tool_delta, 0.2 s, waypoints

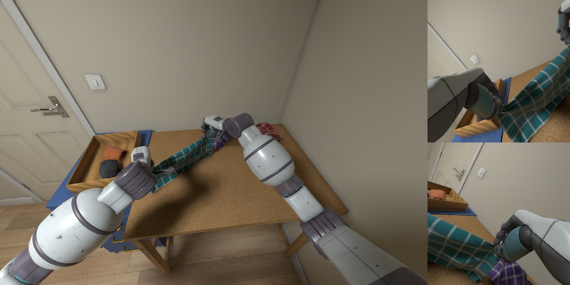R -30 525 662, -24 92 31, -56 -39 73, 0, tips 22 53 151, 31 71 154, 6 70 153. L -279 527 448, -18 92 35, 40 39 -83, 0, tips 21 -52 152, 30 -67 155, 5 -66 153. Base. Head -6 41. Camera 1507, 0 66 75, 100 0 0

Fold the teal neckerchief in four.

R498475509500500500500t502517493i499486494m500494497 L505525509500500500500t503479492i499516493m501505498 B500500500
